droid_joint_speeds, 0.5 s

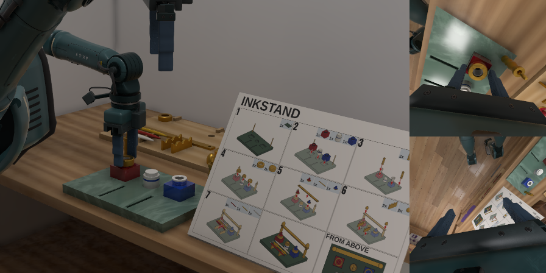R joints 147 33 -106 103 -41 97 -113, 332 -117 401, 0 0 -100, 0 100 0, 110. L joints 48 86 -60 132 -99 84 -168, 306 336 70, -1 0 -100, 55 83 0, 50. Torso joints 379. Base. Camera 213 -1132 613, 17 93 -32, 98 -17 3

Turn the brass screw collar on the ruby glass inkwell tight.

[0.00, 0.00, 0.00, 0.00, 0.00, 0.00, 0.00, 0.00, -0.05, 0.01, 0.05, 0.00, 0.01, -0.01, 1.74, 0.54, 0.000, 0.000, 0.000, 0.000]
